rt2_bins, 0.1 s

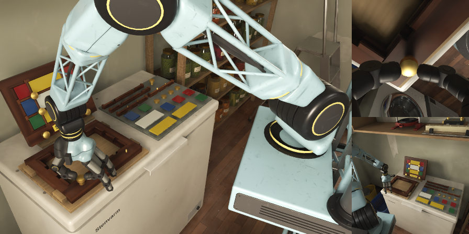R 643 176 920, 0 0 -100, -94 -35 0, 20, tips 0 -24 158, 30 95 176, 0 19 160, -30 95 176. Base. Camera 141 690 1649, 28 -76 -58, -93 -37 4

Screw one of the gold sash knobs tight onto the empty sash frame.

0 128 128 128 128 128 117 248 128 128 128 128 128 128 128 128 128 128 128 128 128 128 128
